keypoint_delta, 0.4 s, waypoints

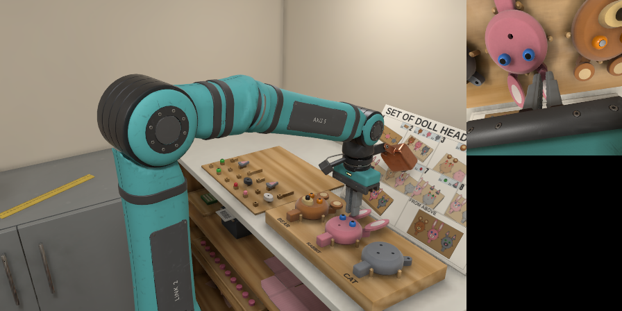R 280 582 933, 0 100 0, -51 0 86, 8. Base. Camera 666, -1 41 91, 100 3 0

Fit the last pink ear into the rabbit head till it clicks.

R500505500497500504502500496 B500500500
